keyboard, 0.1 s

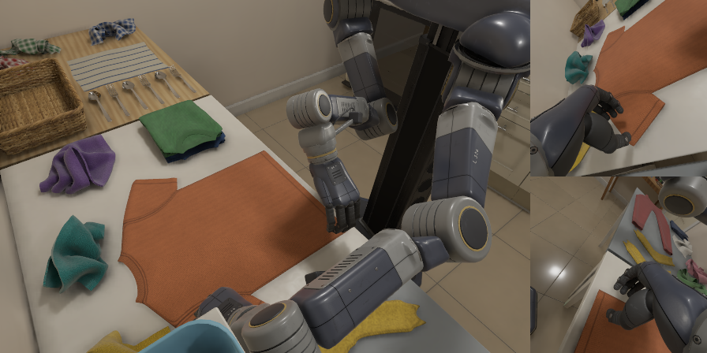R 151 583 460, 0 100 0, 50 0 -87, 36, tips 15 21 125, 21 72 126, 4 72 125, -12 73 122, -28 75 109. L -53 582 219, 0 100 1, 70 0 -71, 36, tips 15 -22 125, 21 -72 126, 4 -72 125, -12 -73 122, -28 -74 109. Base. Camera 1415, 0 71 70, 100 0 0

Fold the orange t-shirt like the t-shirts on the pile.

R> f3 w1 x1 L> f3
